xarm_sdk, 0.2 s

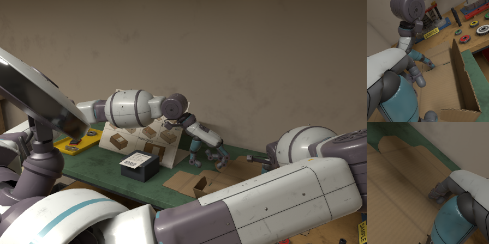R 864 -246 860, 3 0 -100, 93 37 3, 119, tips 23 -13 151, 30 130 154, 5 131 154. L 732 -69 956, 4 -11 -99, -36 93 -12, 33, tips 23 -21 137, 24 -95 139, 8 -54 93. Base. Camera -108 -528 1470, 77 53 -34, 58 -82 3
right.set_servo_cartesian([864.2, -245.9, 860.3, 178.3, 0.4, 112.0])
right.set_gripper_position(850)
right.move_thumb(22.9, -12.8, 151.1)
right.move_index(29.9, 129.6, 153.6)
right.move_middle(5.4, 130.5, 154.4)
left.set_servo_cartesian([731.8, -69.5, 956.5, -173.4, 0.0, -158.6])
left.set_gripper_position(237)
left.move_thumb(23.3, -21.0, 137.3)
left.move_index(23.6, -94.8, 138.9)
left.move_middle(8.2, -54.3, 93.1)
base.move(0.0, 0.0, 0.0)

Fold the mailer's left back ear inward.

right.set_servo_cartesian([864.3, -251.0, 839.2, 179.5, 0.3, 112.1])
right.set_gripper_position(767)
right.move_thumb(18.8, -7.2, 152.0)
right.move_index(30.0, 129.5, 153.6)
right.move_middle(3.9, 126.3, 156.4)
left.set_servo_cartesian([776.8, -44.9, 935.2, -172.6, 0.0, -153.1])
left.set_gripper_position(238)
left.move_thumb(23.1, -20.9, 137.3)
left.move_middle(8.2, -54.3, 93.2)
base.move(0.1, -0.1, 0.0)
